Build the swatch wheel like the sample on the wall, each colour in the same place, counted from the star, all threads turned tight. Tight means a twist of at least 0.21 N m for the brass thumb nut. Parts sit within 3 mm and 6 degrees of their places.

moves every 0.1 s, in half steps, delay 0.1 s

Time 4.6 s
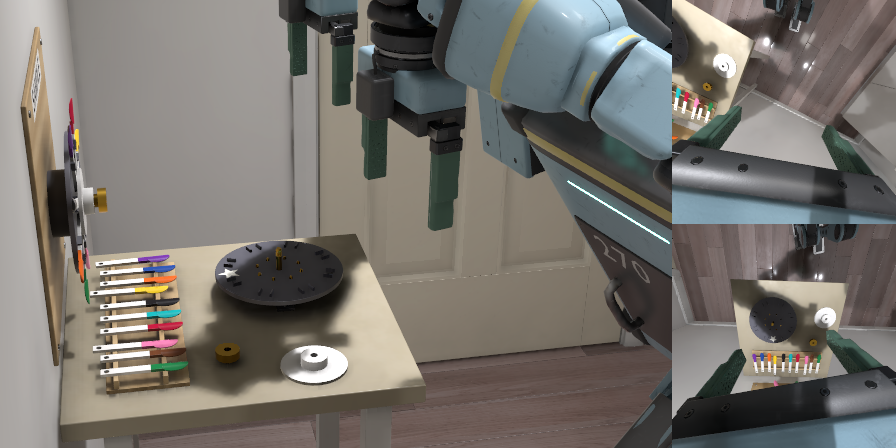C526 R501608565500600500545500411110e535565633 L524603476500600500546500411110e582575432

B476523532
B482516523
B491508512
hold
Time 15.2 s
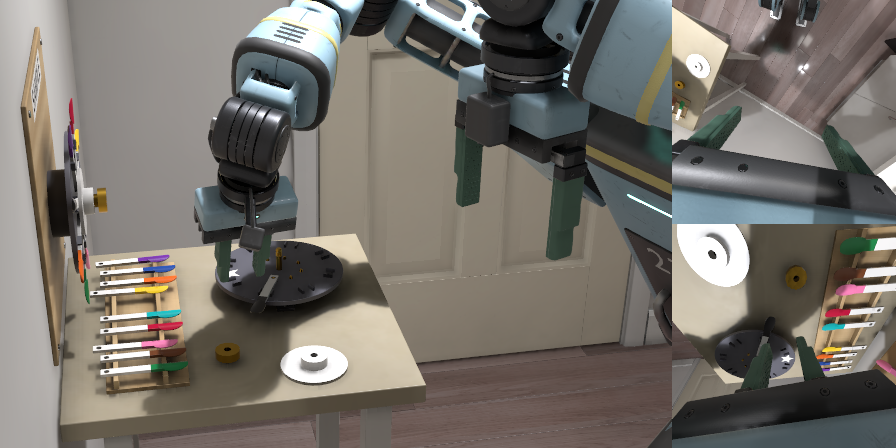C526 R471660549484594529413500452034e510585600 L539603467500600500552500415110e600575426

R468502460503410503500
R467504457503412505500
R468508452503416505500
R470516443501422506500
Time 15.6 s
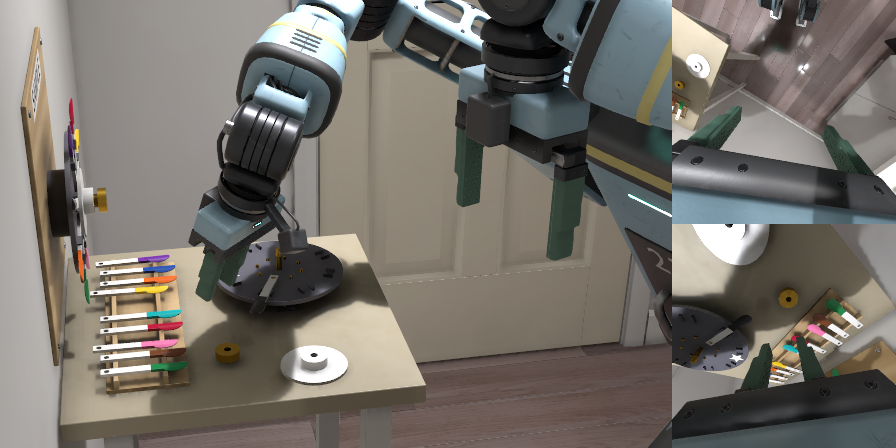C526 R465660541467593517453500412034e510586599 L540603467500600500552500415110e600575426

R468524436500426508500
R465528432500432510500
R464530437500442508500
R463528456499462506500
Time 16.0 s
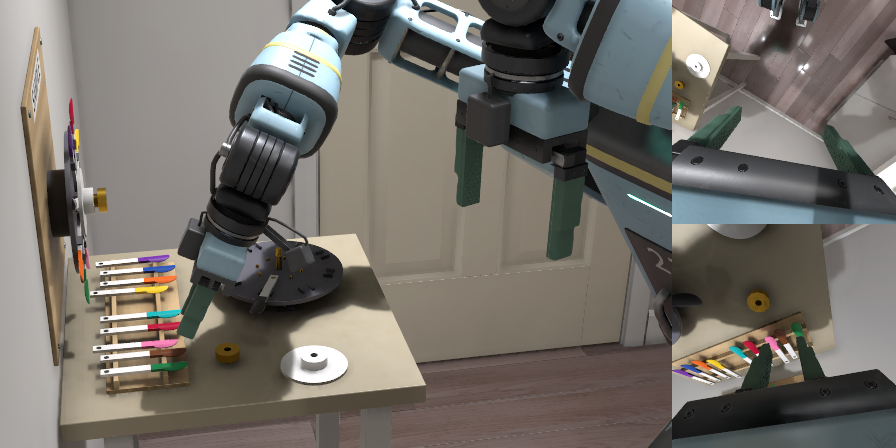C526 R457666526458591496509500400034e507591595 L540603467500600500552500415110e600575426

R461524476499484502500e485536487
R475516492498496500500e487534499
Re493522506
R500502500
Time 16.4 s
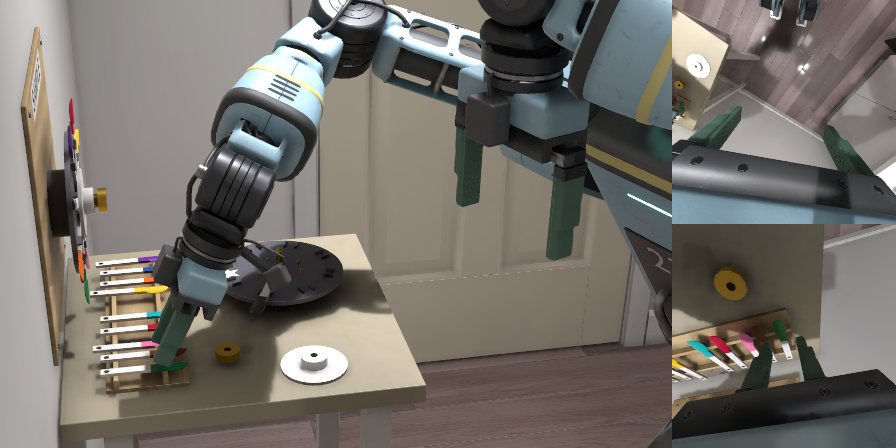C526 R451670523457590492517499401034e504597593 L539603467500600500552500415110e600575426

hold
hold
hold
R494506501500500502483
R490514500502500501500
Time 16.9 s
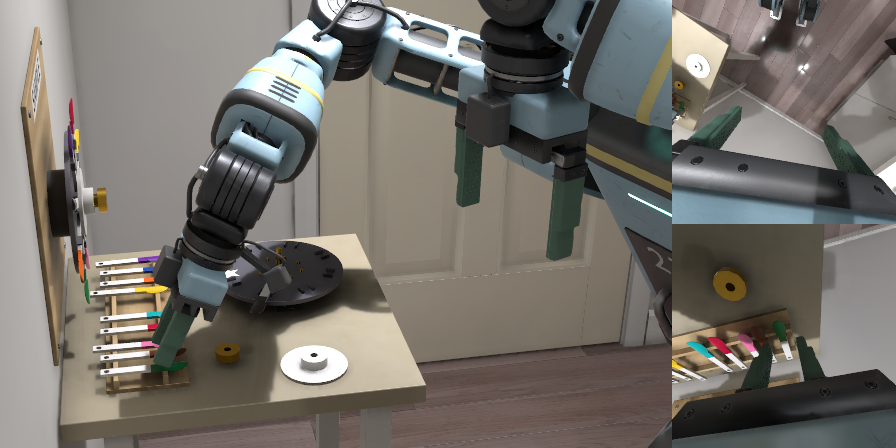C526 R451670522457590492517499401034e504598593 L539603467500600500552500415110e600575426

R489518498
R491516498
R494512499
R498510499
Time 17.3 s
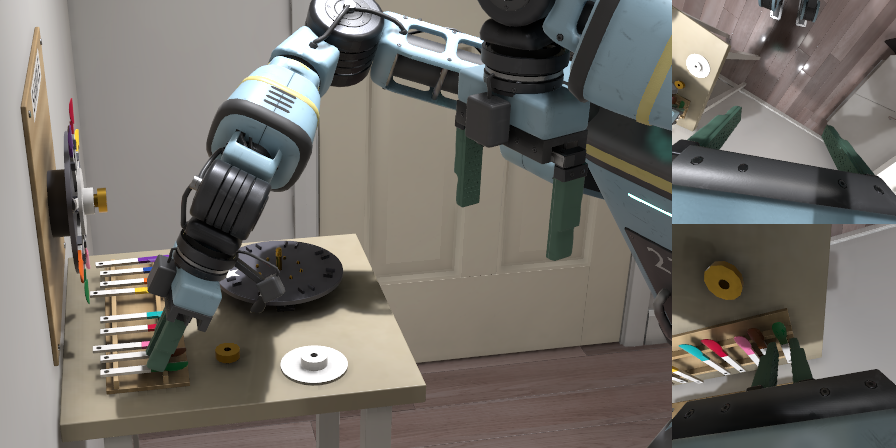C526 R449673522457590493517501401017e504599591 L539603467500600500552500415110e600575426

R498506499
R498504500500500500491
R500502500
hold
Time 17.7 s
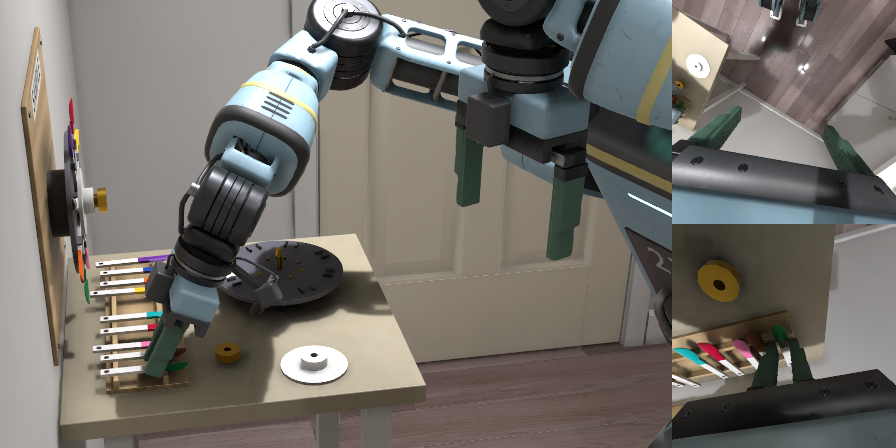C526 R449675522457590493517501401013e503600591 L539603467500600500552500415110e600575426

hold
R500500500
R500498500500500500497
R502492500500500500497
R513482503500500500497
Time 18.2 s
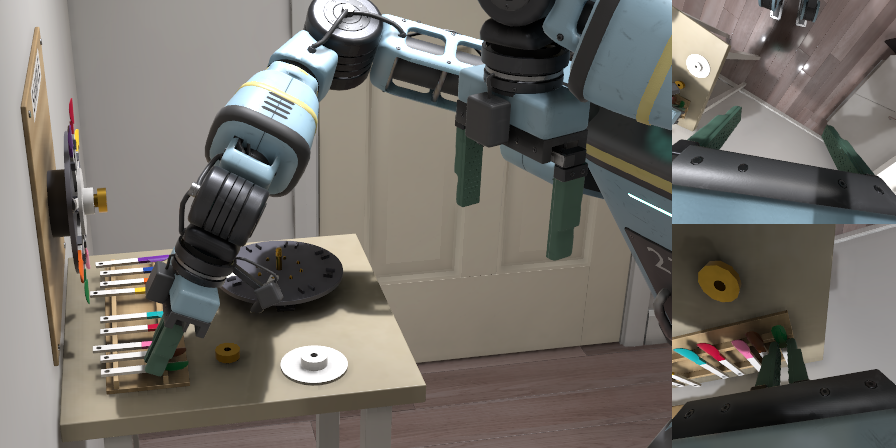C526 R449674522456590493517501401011e503600591 L539603467500600500552500415110e600575426

R530472507500502500497
R553468522500504498497
R570466541500508498497
R575464564501512496497
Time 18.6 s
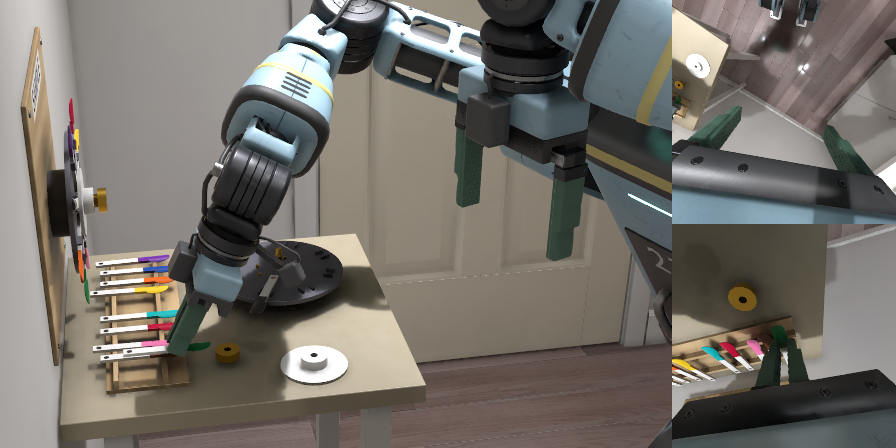C526 R459668527457590494514500401011e506594599 L539603466500600500552500415110e600575426

R575462579502516493497
R576464585502520491497e533496587
R576470587500520490497
R579476588500520490497
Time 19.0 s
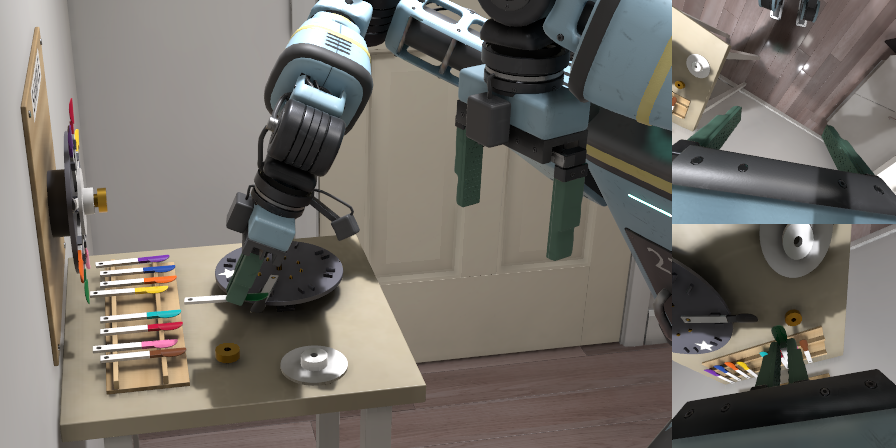C526 R476660544461592499501500400011e514593618 L539603466500600500552500415110e600575426

R579482588502520491497
R581488589502520491497
R581496589500520490497
R576512585500520492497
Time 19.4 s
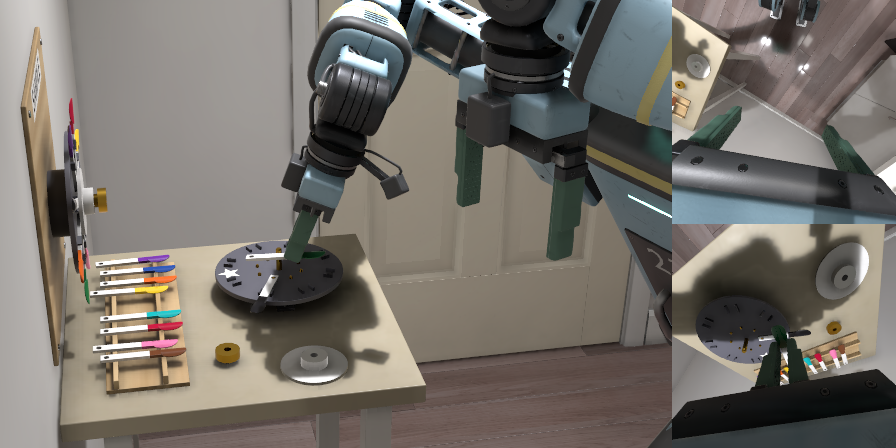C526 R491658560466594503489500401011e521597631 L540603466500600500552500415110e600575426

R565526573500518492497
R542540547501512494497
R520546522501506498497
R506536507
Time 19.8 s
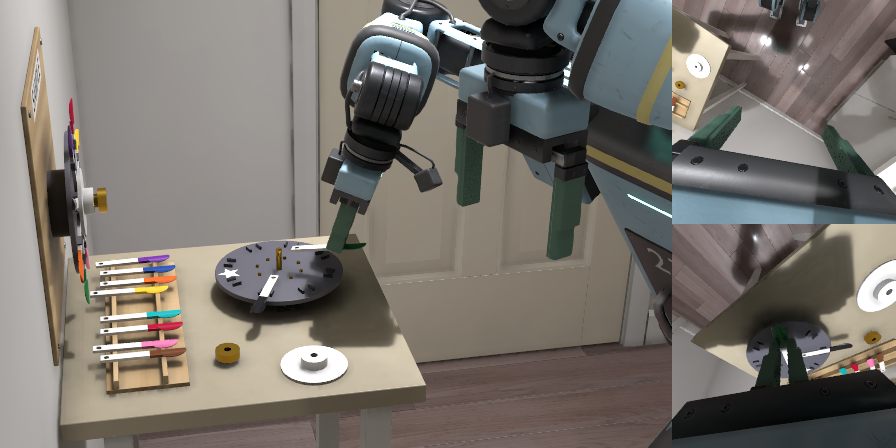C526 R503664573471596506479499402011e530613645 L540603467500600500552500415110e600575426

R500516502
hold
R500502500500500500497
R500500498500500500497
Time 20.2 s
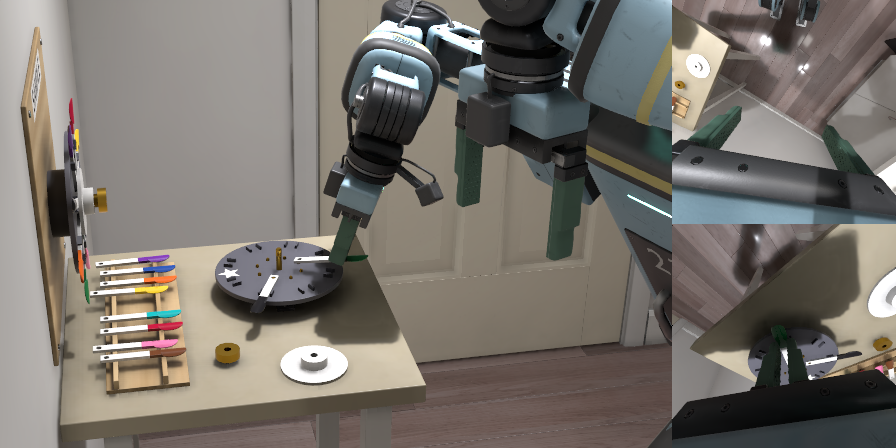C526 R503668573471596507478500402011e530615646 L540603467500600500552500415110e600575426

R500500500500500500497
R500500500500500500497
R500506498500498498497
R499512496500498498497
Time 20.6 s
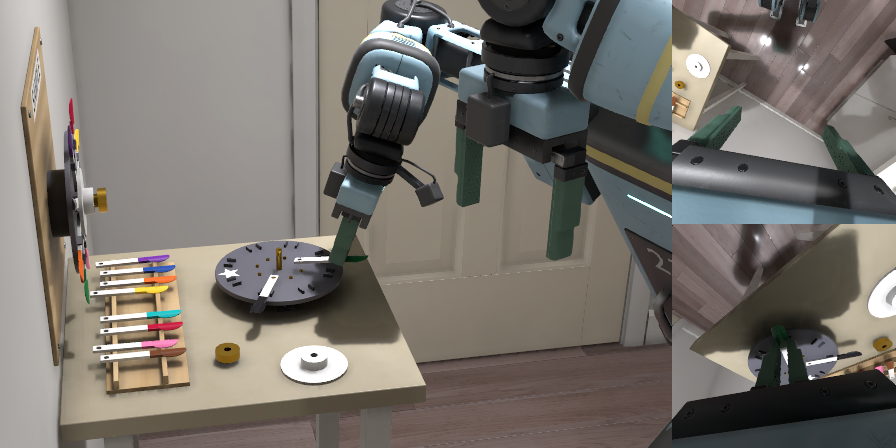C526 R503668573472596506479500402011e530615646 L540603467500600500552500415110e600575426

R499512496500500500497
R500510498500500500497
R502508500500500500497
R502508501500500500497
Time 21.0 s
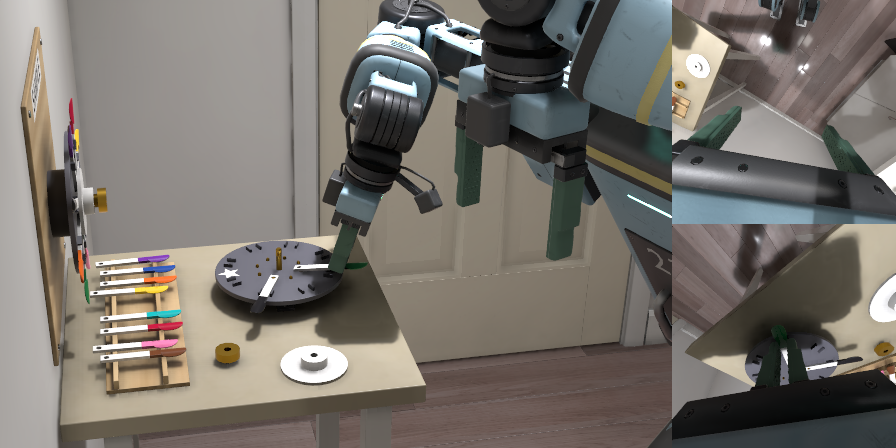C526 R503670572472596506479500402011e529614645 L540603467500600500552500415110e600575426

R504510499
R504510499
R502510500
R502508500
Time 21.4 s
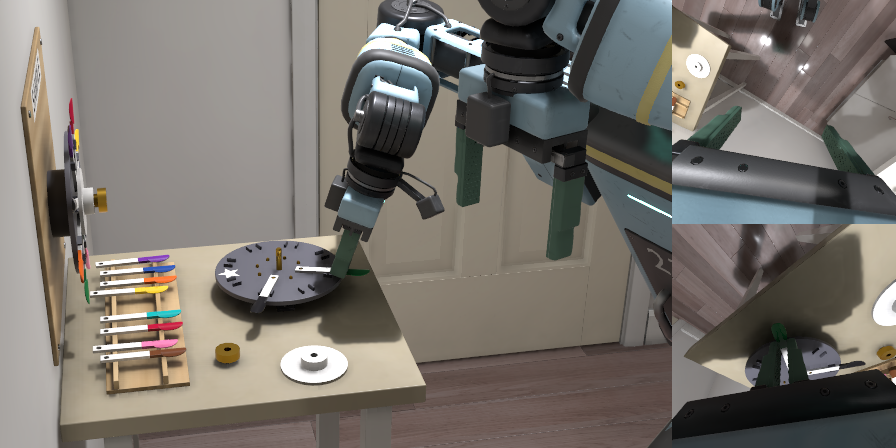C526 R503672572472596507479500402011e529614645 L539603467500600500552500415110e600575426

hold
R500502500500500500523
hold
hold
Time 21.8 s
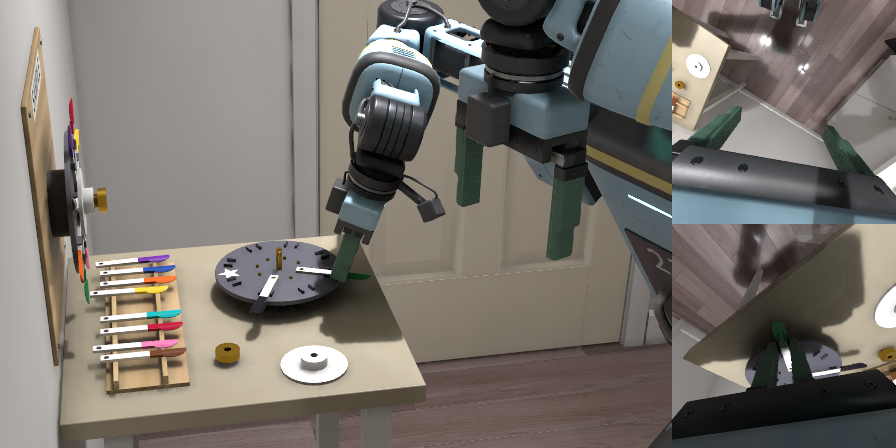C526 R504673573471596507479500402024e529615645 L540603467500600500552500415110e600575426

hold
hold
hold
R500478500
R497456497
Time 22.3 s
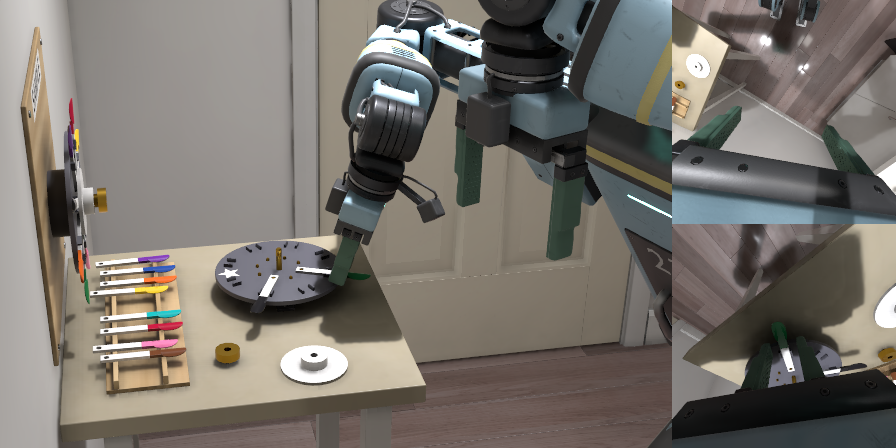C526 R504673573472596507479500402034e529615645 L539603467500600500552500415110e600575426

R479442489500496502500
R456444478501490504500e485462481
R425464462501486506500e474452467
R402488452502480508500e464452451
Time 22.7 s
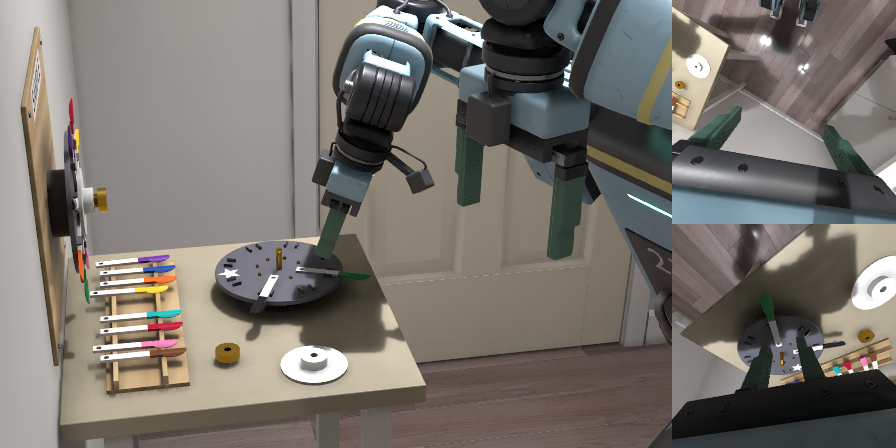C526 R495660568469595505485500401034e526606641 L540603467500600500552500415110e600575426

R392504446500478510500
R392510444500476510500
R394516443500476510500
R396522443498476511500
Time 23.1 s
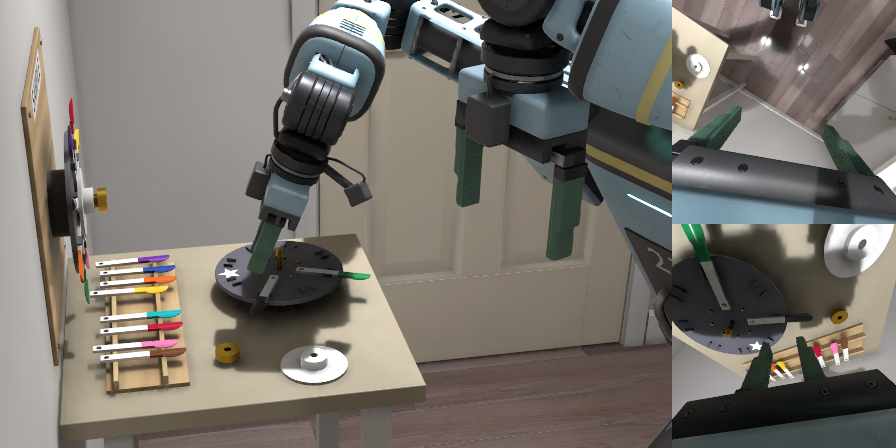C526 R472662556462593500502501400034e517598627 L540603467500600500552500415110e600575426

R398528444498476511500
R403530449498478511500
R421530463498486509500
R444524481499492504500
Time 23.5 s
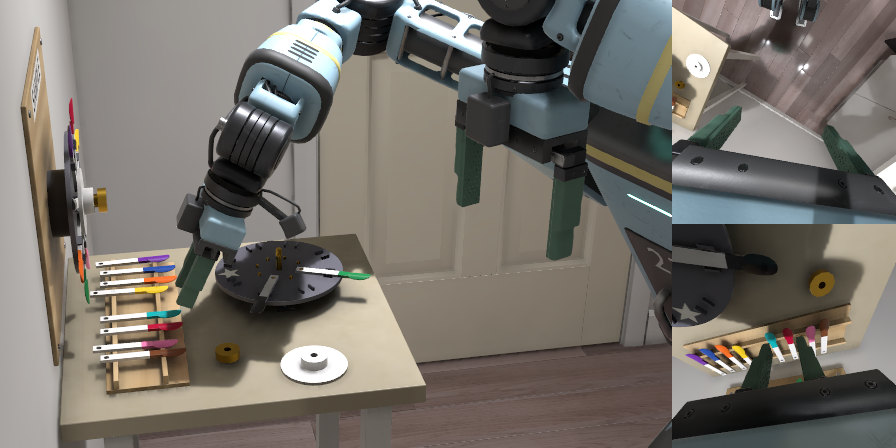C526 R452667546457590494516501401034e510597614 L539603466500600500552500415110e600575426

R470516493
R489508498
hold
hold
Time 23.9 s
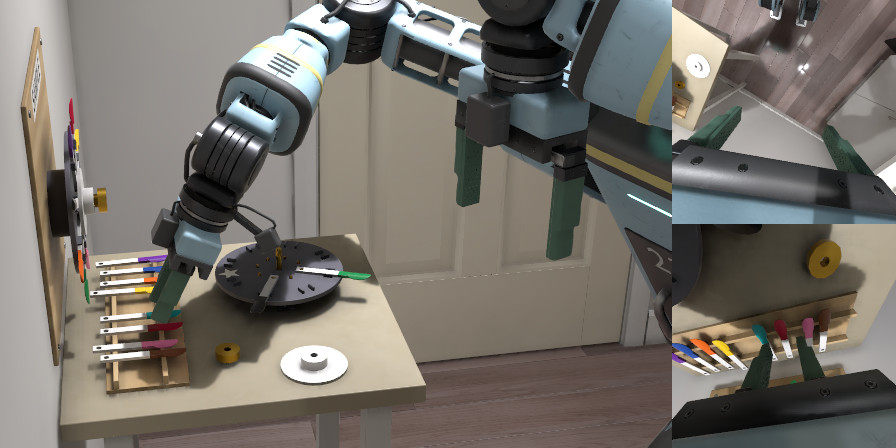C526 R448669545456590493517501402034e509598612 L540603467500600500552500415110e600575426

hold
R494510499500502500483
R489518498
R489520497e492518494
R491518498e495512495
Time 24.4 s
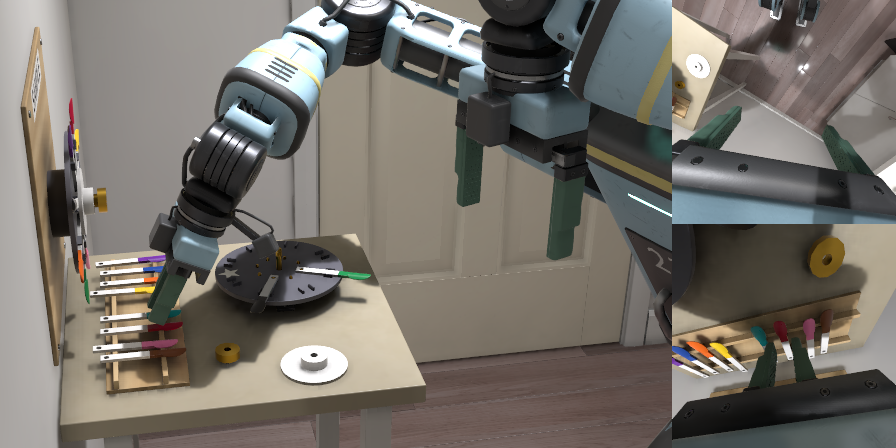C526 R446672545456590493517501401017e508600610 L539603467500600500552500415110e600575426

R494516499e497506497
R496512499498500500500
hold
R498502500500500500491
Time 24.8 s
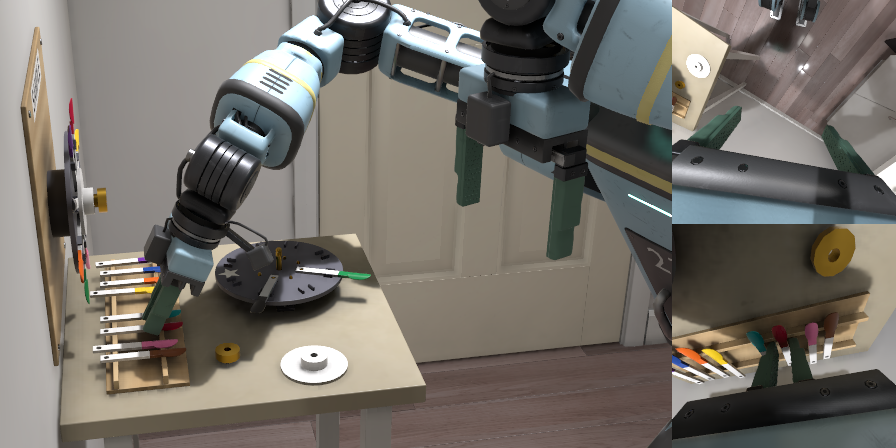C526 R445675544456590493517500401017e507601610 L540603467500600500552500415110e600575426

hold
hold
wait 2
R500498500500500500497
R502494500500500500497
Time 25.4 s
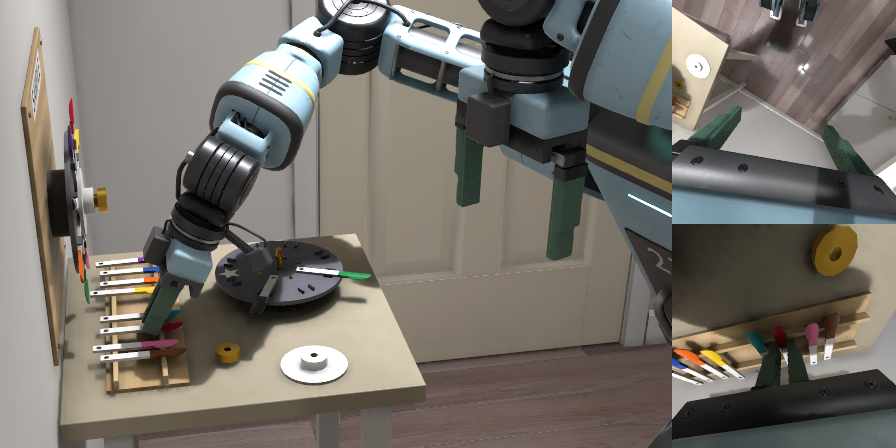C526 R445675544456590493517500401011e507601609 L539603467500600500552500415110e600575426

R513482503500500500497
R527472508500498498497
R540464521500486498497
R546460538501472496497
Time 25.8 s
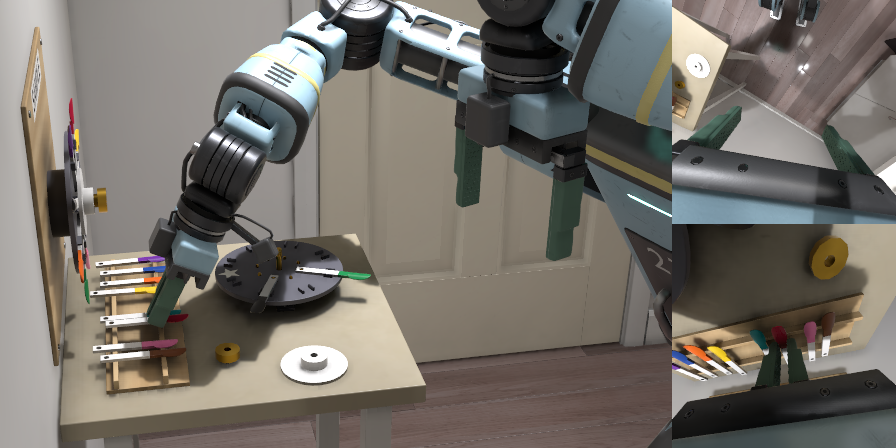C526 R449671545457590492519500402011e510599615 L539603466500600500552500415110e600575426

R536458555502456493497
R521458563504442493497
R515464560504432493497
R512472551504426493497
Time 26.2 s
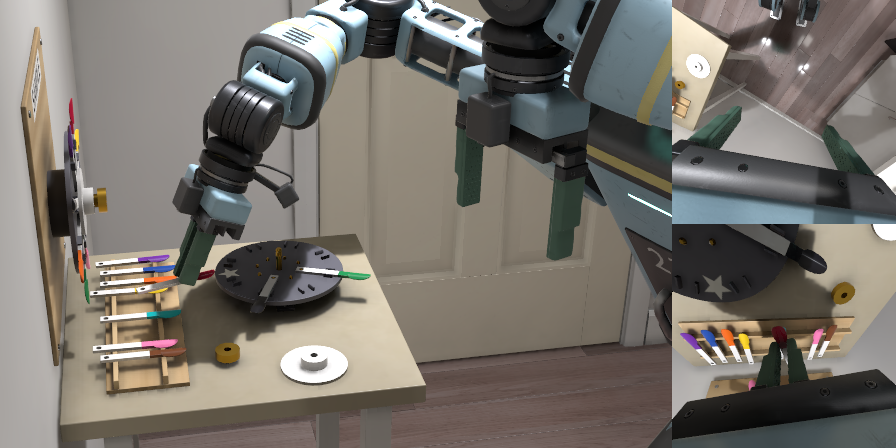C526 R456662557466592479552500415011e519603632 L540603467500600500552500415110e600575426

R512482540505422495497
R511492530505418497497
R510498526506414499497
R510500524504410499497e492510494
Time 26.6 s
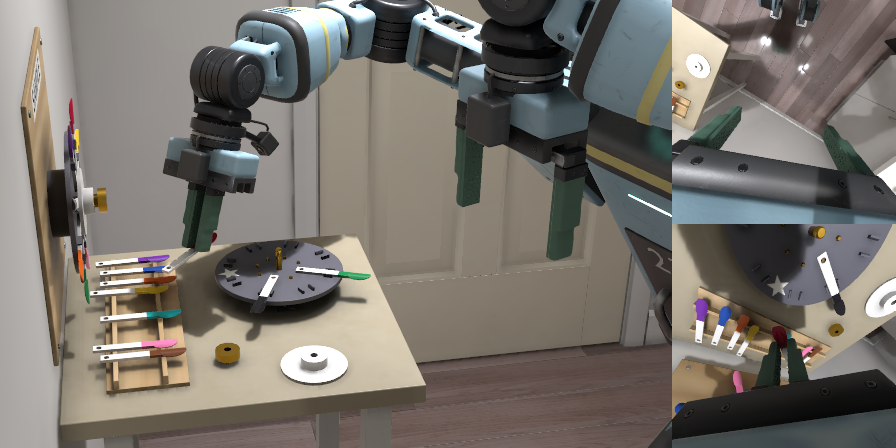C526 R459659565486594468591499458011e521607636 L540603467500600500552500415110e600575426

R512500524504408499497
R512502526504406501497
R512500526502404501497
R511502528502402501497
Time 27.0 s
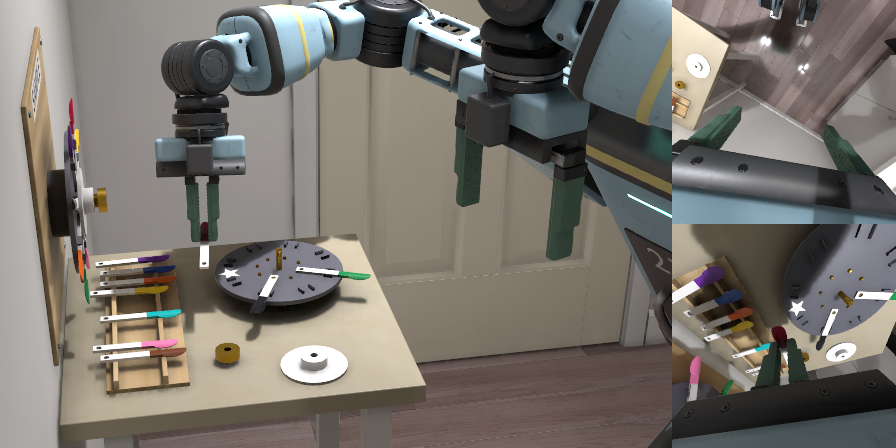C526 R461658570506594467599500516011e519607634 L539603467500600500552500415110e600575426

R509502531502402501497
R509502531503406503497
R509508531503410503497
R507518529503416503497
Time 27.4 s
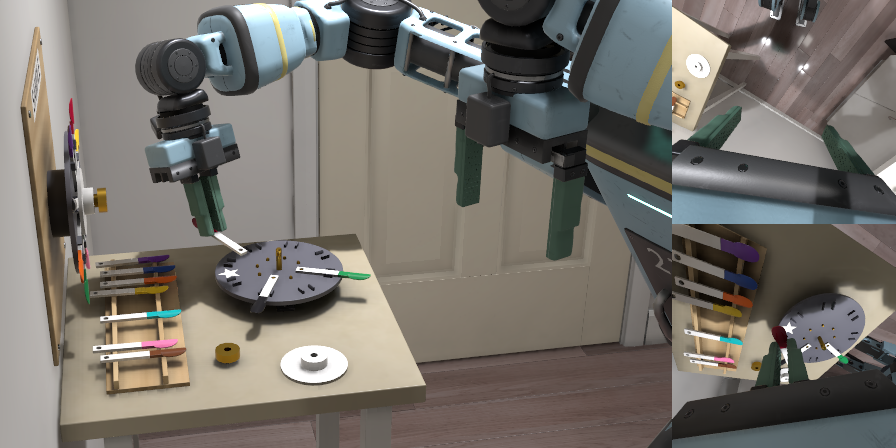C526 R463659576524595480564500577011e515605628 L539603467500600500552500415110e600575426

R504534524500434502497
R501544512500464500497
R501542504500488500497
R500524500500498502497
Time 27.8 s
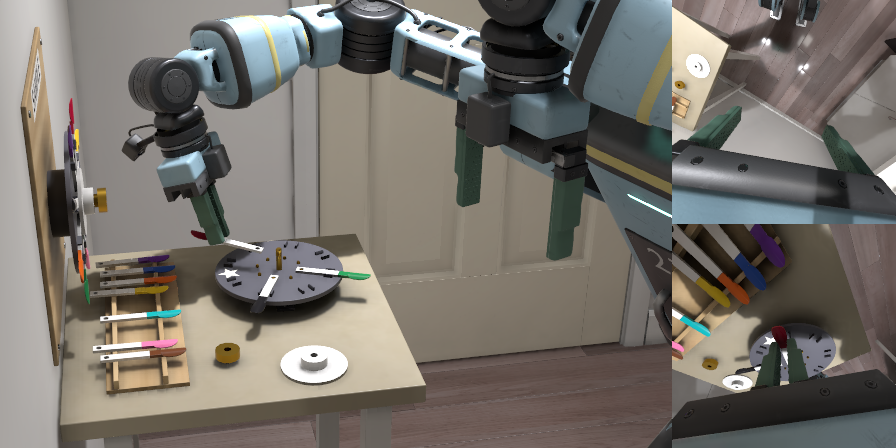C526 R464665581529595493522500598011e513606625 L539603467500600500552500415110e600575426

R500510500500500502497
R500502500500500500497
R500500500500500500497
R500500500500500500497
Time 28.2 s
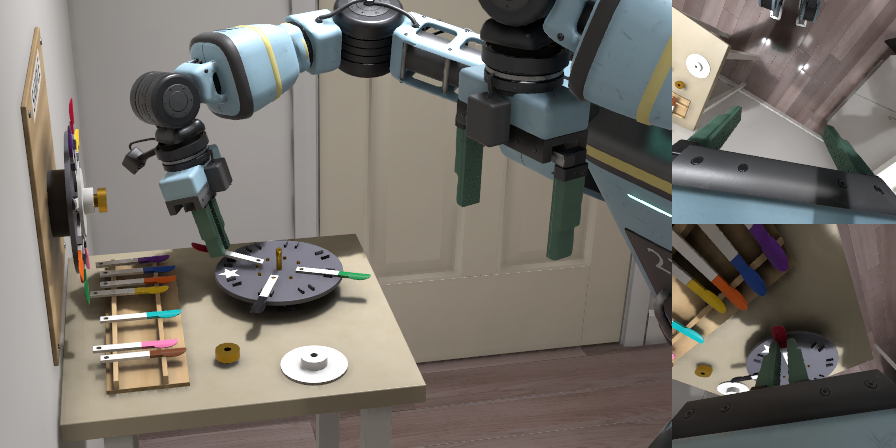C526 R464668581529596494521500598011e513607625 L540603467500600500552500415110e600575426

R500500500500500500497
R500500500500502500497
R500498500500502500497
R500500500498502500497
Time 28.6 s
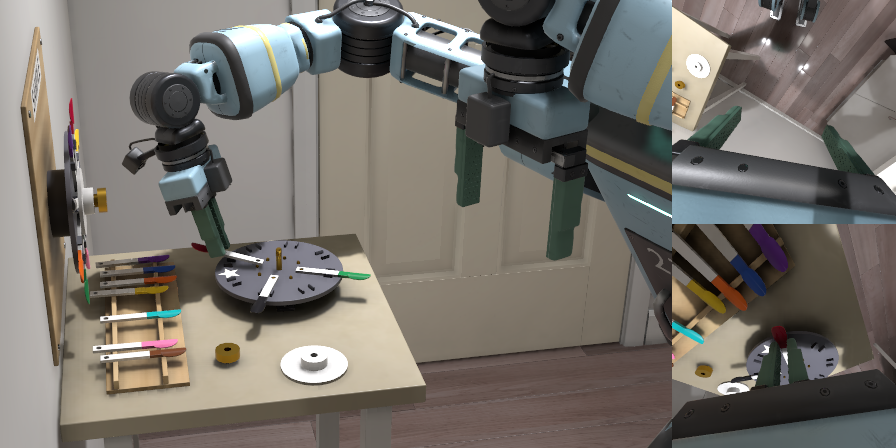C526 R464668581528596494522500598011e513607625 L539603467500600500552500415110e600575426

R500504500498500500497
R500508500500500500497
R500510500500500500497
R498510500500500500497
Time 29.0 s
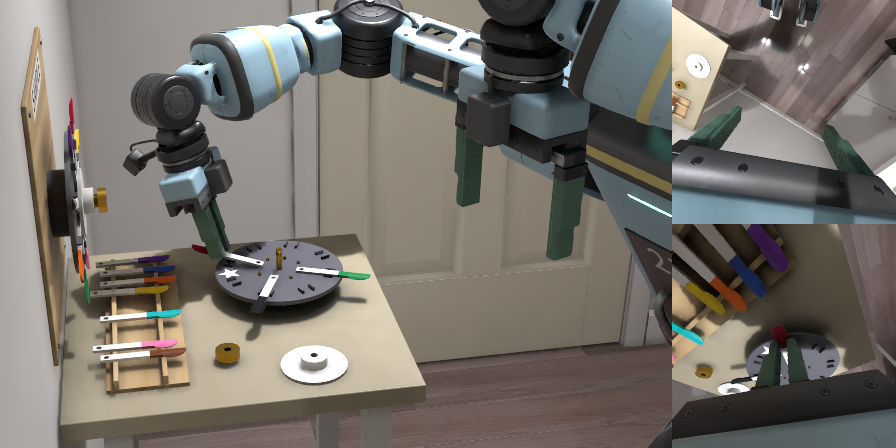C526 R464670581528596493522501598011e513608625 L539603467500600500552500415110e600575426

R498510500
R498510500
R496510501
hold
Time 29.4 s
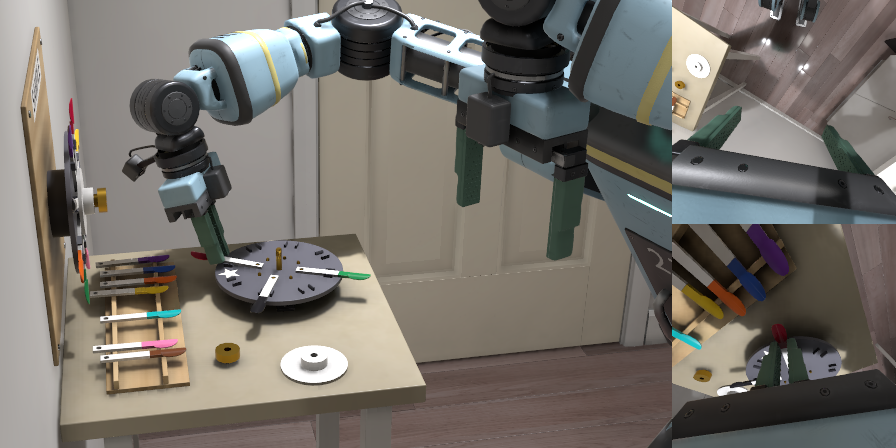C526 R464672581529596493522501598011e513608624 L540603467500600500552500415110e600575426

hold
R500502500500500500523
hold
hold
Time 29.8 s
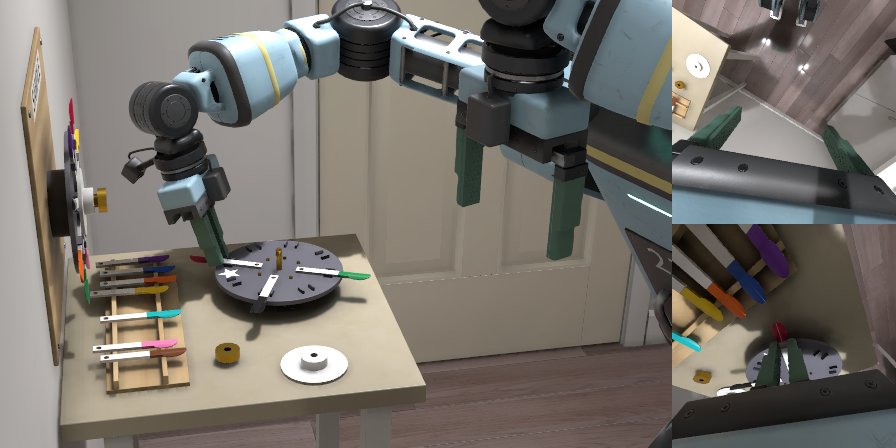C526 R463672581529595493522501598026e512608624 L540603467500600500552500415110e600575426

hold
hold
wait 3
R500478500
R498456500500504500500
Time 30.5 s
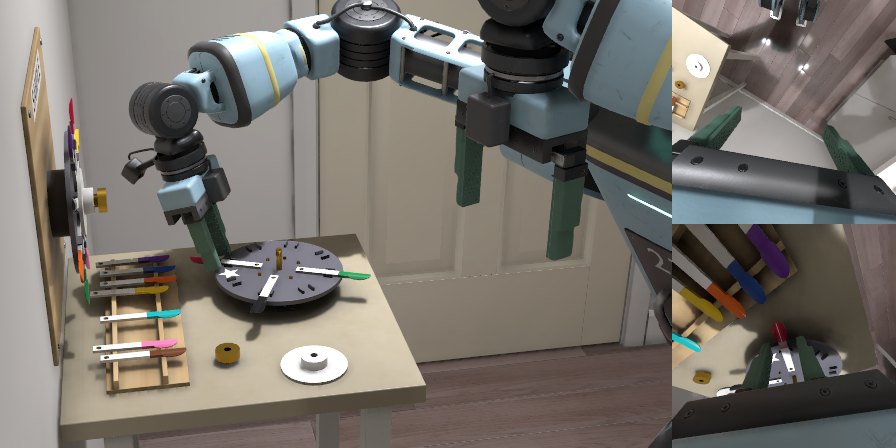C526 R463672581529596493522500598034e513608624 L539603467500600500552500415110e600575426

R496444499500522500500
R493446498500544498500e507496511
R489466497500570498500
R485488496500590498500
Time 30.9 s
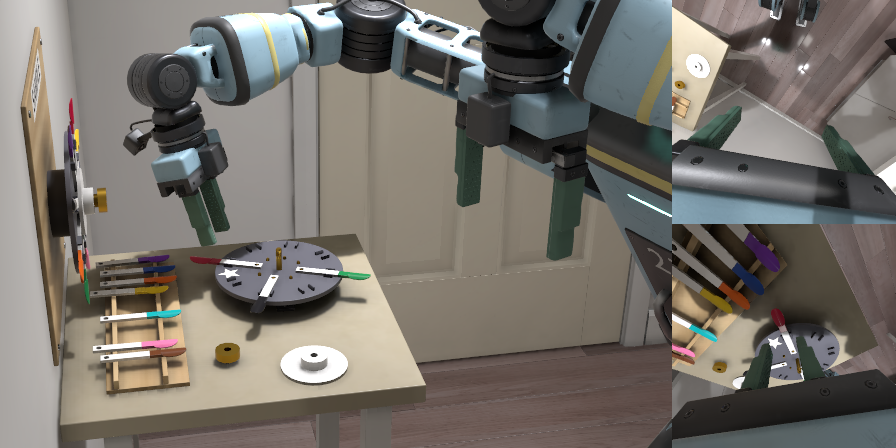C526 R462661581527595486544501590034e515607627 L540603467500600500552500415110e600575426

R484498494497596497500
R482500494497598497500
R481500496498600499500
R479500499496600501500
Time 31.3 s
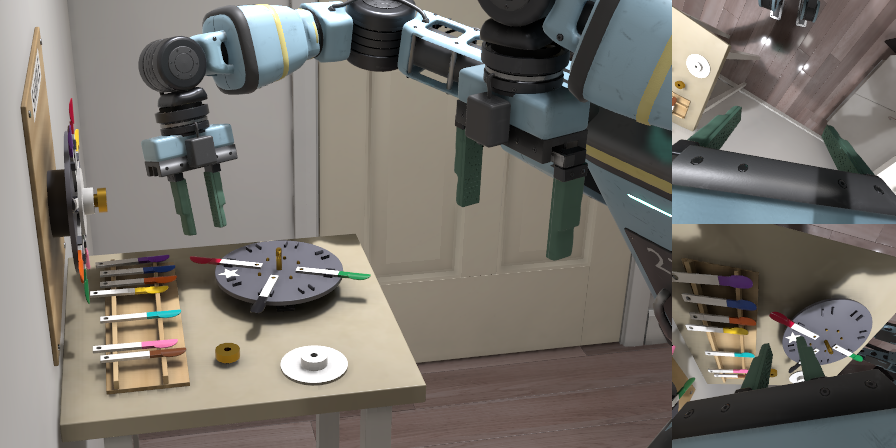C526 R459660580515595472588500548034e518608632 L539603467500600500552500415110e600575426

R479498499496598501500
R478498501496598501500
R478500501496598501500
R481502505496596501500
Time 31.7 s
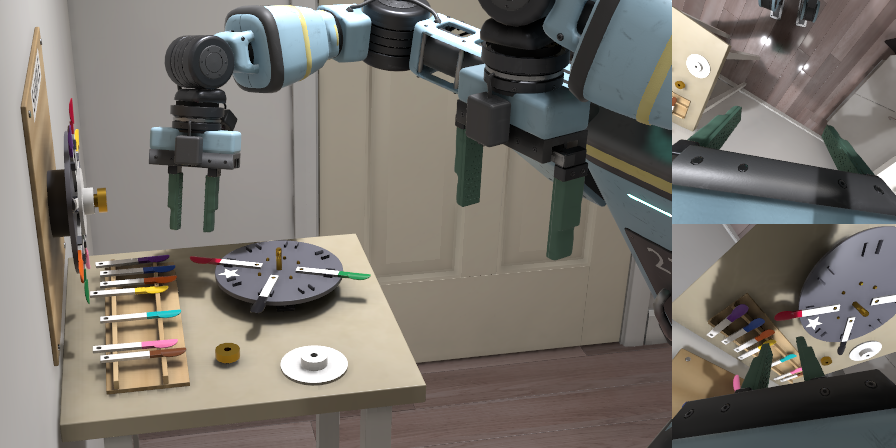C526 R455660579491594467597501477034e524611640 L540603467500600500552500415110e600575426

R481506507495594503500
R479516507493592506500
R476528510494590508500e498510500
R472536511494586510500
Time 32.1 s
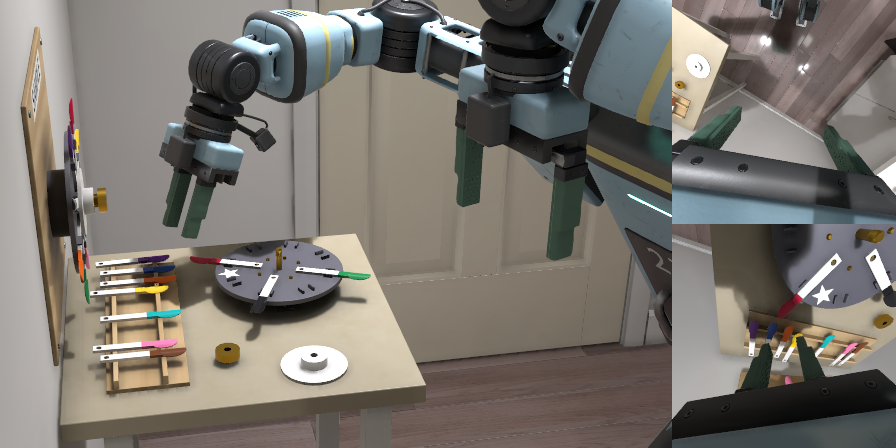C526 R449662581466592480552501415034e526613642 L540603467500600500552500415110e600575426

R466536506496562507500
R460528497497530505500
R470520497499510502500
R487510499
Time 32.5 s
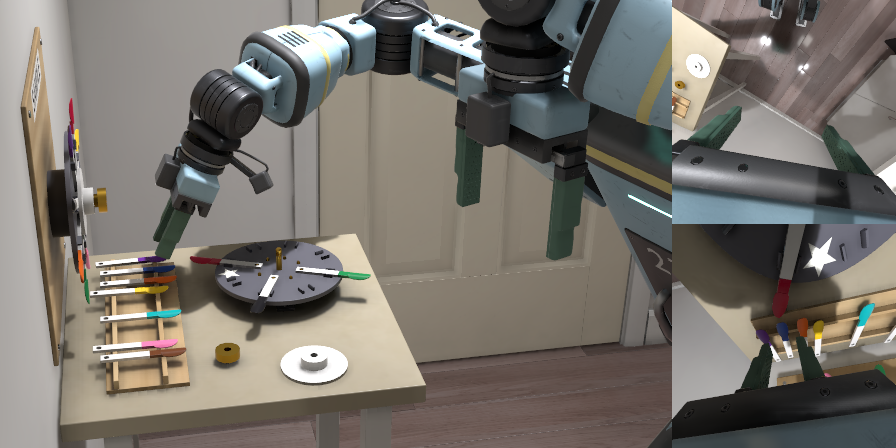C526 R443669582457590492518500402034e522611638 L540603467500600500552500415110e600575426

R500502502500502500500
R502500501
R500500500
hold
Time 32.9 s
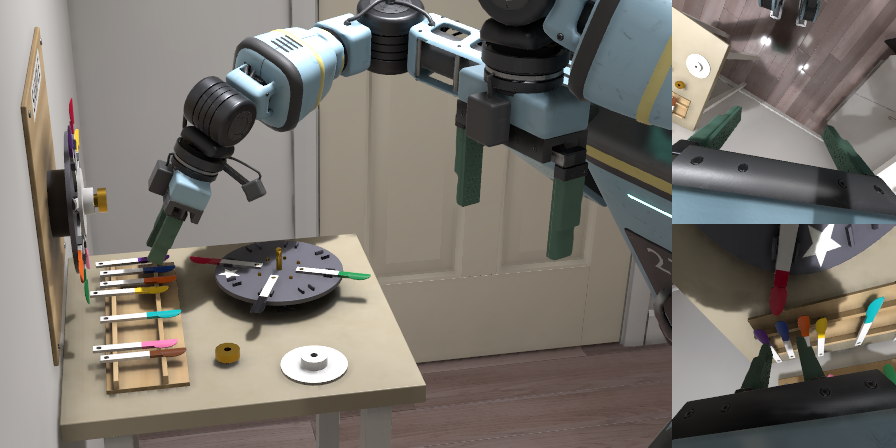C526 R442670582456590493516500401034e522611637 L540603467500600500552500415110e600575426

R500500500500500500483
R495506497500498500500
R488514495
R486518493
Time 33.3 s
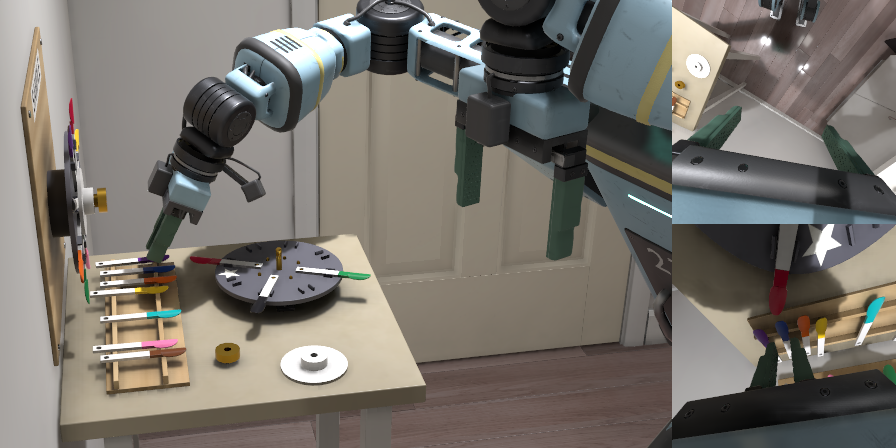C526 R441671581456590492517500401017e521610636 L540603467500600500552500415110e600575426

R488518495500500498500
R493516498
R495512497
R496508499
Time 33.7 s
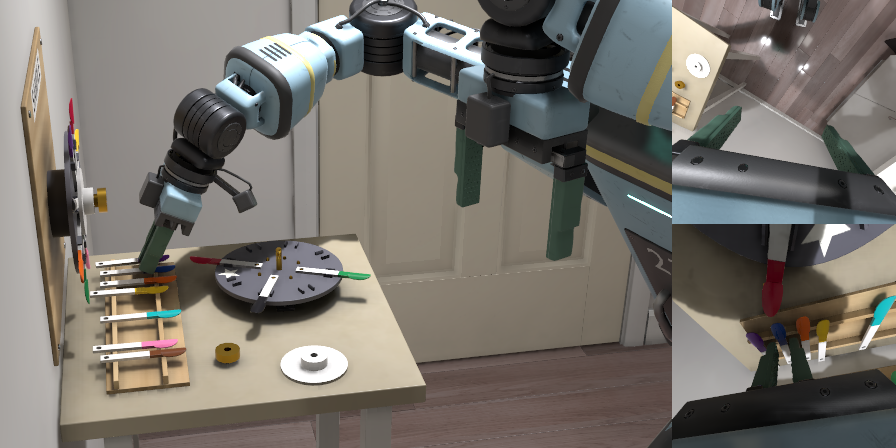C526 R438675580457590492517500401017e519610634 L539603467500600500552500415110e600575426

R498504500500500500491
hold
hold
hold
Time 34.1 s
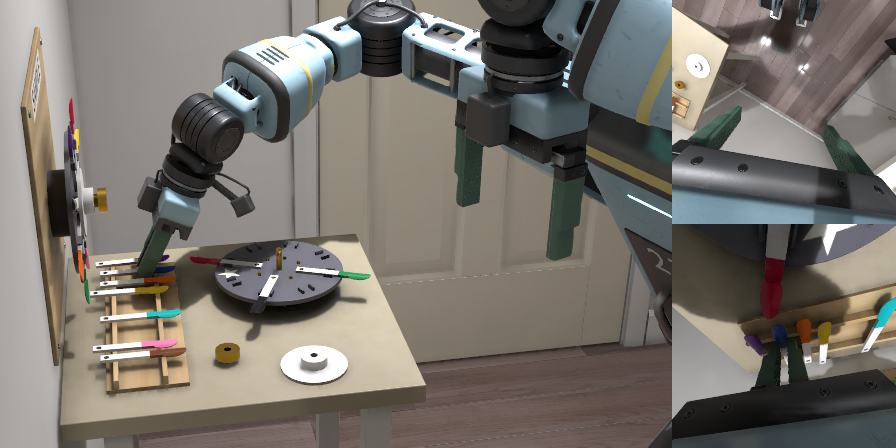C526 R438675580457590492517500401011e519610633 L540603467500600500552500415110e600575426

hold
R500498500500500500497
R500494500500500500497
R504482501500500500497
R513470503500498500497
R532462507500492500497
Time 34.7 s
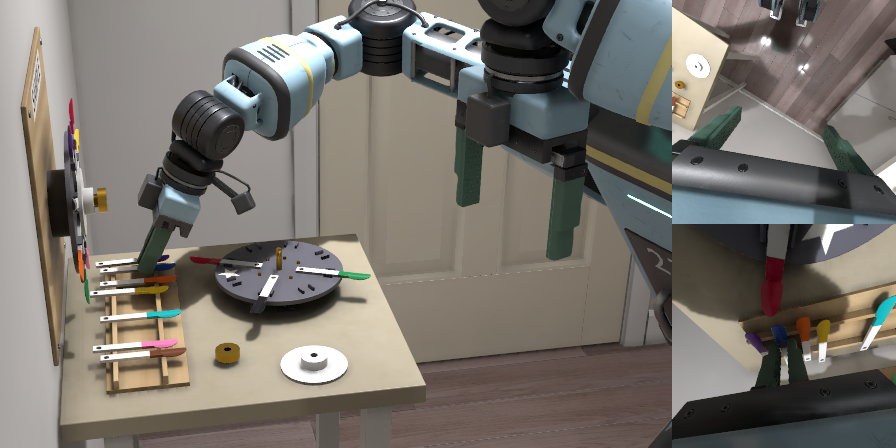C526 R439673581457590492517500401011e520610635 L539603467500600500552500415110e600575426

R555458514501484498497
R569458520503468495497
R576462525502454493497
R578470526502446493497
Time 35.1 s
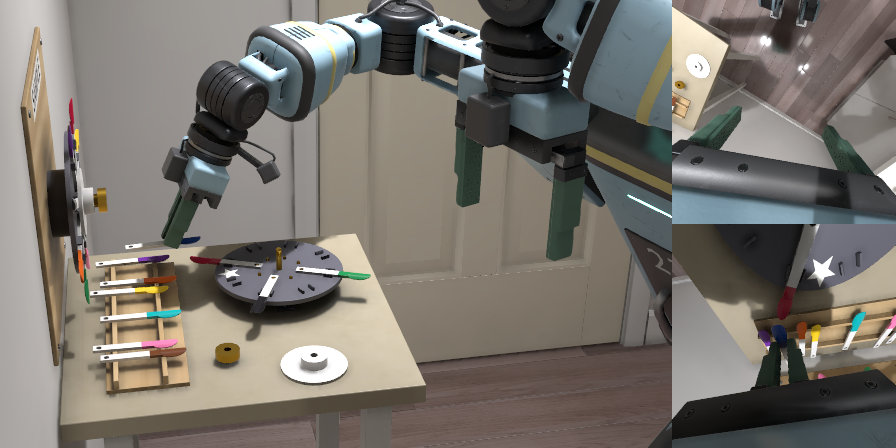C526 R451664584461591486534500406011e529617646 L540603467500600500552500415110e600575426

R581474528504442491497
R578480526506440492497
R580484526506438492497
R580492526507436494497e538542520
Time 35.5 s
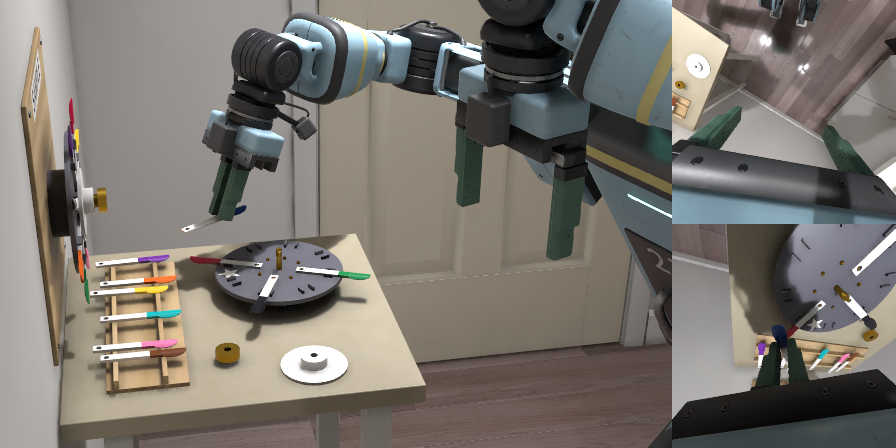C526 R468659589474593475571500429011e539629653 L539603467500600500552500415110e600575426

R577498529507436494497
R573512528509440494497
R561526522507448496497
R541540515505464497500
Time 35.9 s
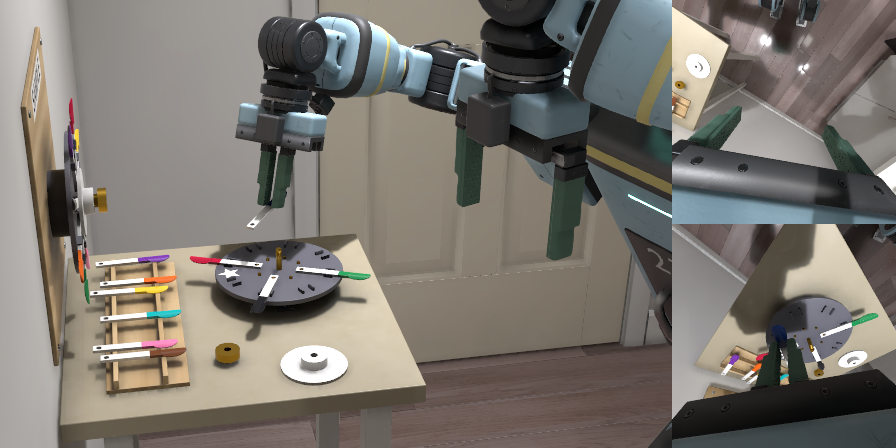C526 R484660595489595471594500467011e546637655 L540603467500600500552500415110e600575426

R520546507501482498500
R507534502
R500518502
hold
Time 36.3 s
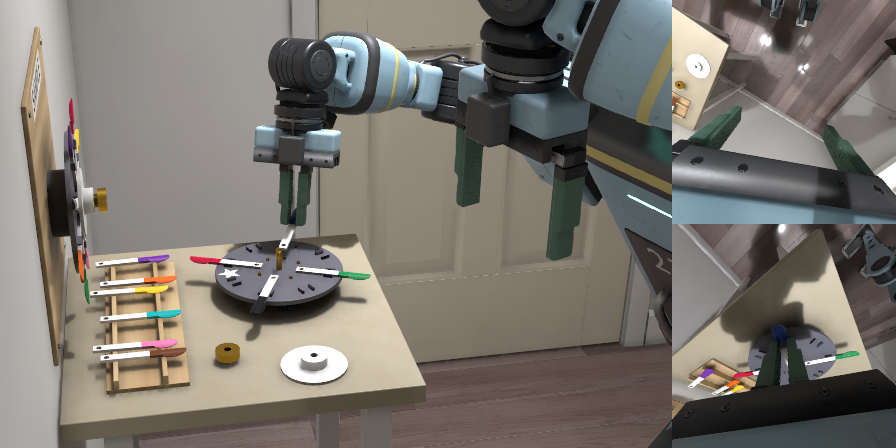C526 R488668596494596471598500479011e549641656 L539603467500600500552500415110e600575426

R500502500
hold
hold
R500504498
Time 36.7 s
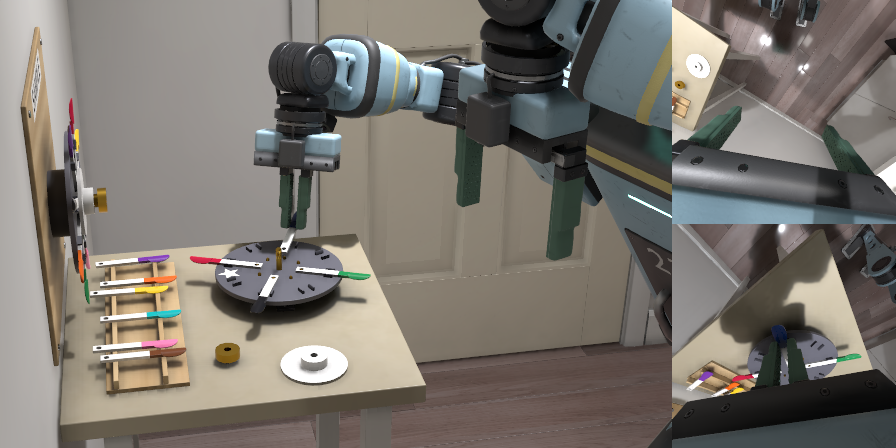C526 R488668596494596471598500479011e549641656 L539603467500600500552500415110e600575426

R501510496500498502500
R501512496
R500510498
R500508500
